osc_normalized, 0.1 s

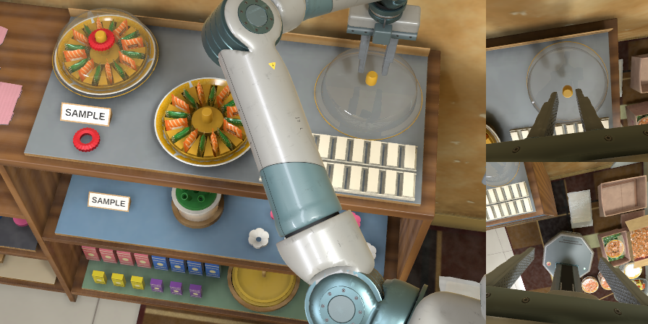R 356 65 1145, 0 0 -100, 0 -100 0, 128. L 630 416 930, 0 0 -100, 34 -94 0, 35. Base. Camera -352 167 2213, 44 25 -86, 47 -88 -1

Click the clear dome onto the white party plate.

[0.000, 0.000, 0.000, 0.000, 0.000, 0.000, -1.00, 0.002, -0.001, -0.031, 0.000, 0.000, 0.000, 0.45, 0.000, 0.000, 0.000]
